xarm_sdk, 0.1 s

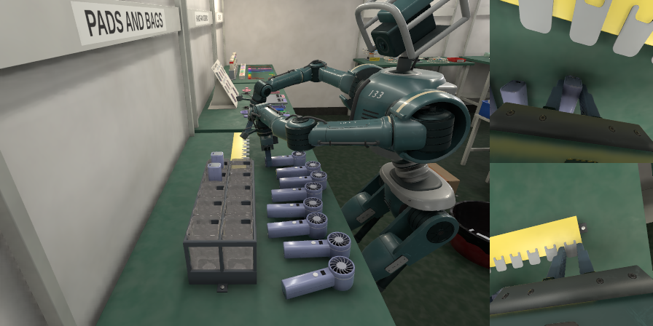R 499 -372 872, 34 0 -94, -1 -100 0, 22. L 410 -158 824, -14 0 -99, 1 -100 0, 29. Base. Camera 483 903 1351, 2 -89 -45, -100 -1 -2
right.set_servo_cartesian([499.1, -372.2, 872.2, 179.9, -20.0, -0.3])
right.set_gripper_position(167)
left.set_servo_cartesian([409.7, -157.8, 823.9, -179.7, 7.9, 0.7])
left.set_gripper_position(227)
base.move(0.0, 0.0, 0.0)

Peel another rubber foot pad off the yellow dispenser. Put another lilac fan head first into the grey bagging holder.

right.set_servo_cartesian([499.1, -372.1, 878.2, 179.9, -20.1, -0.3])
right.set_gripper_position(122)
left.set_servo_cartesian([409.4, -157.8, 832.9, -179.6, 6.3, 0.7])
left.set_gripper_position(152)
base.move(0.1, 0.0, 0.0)
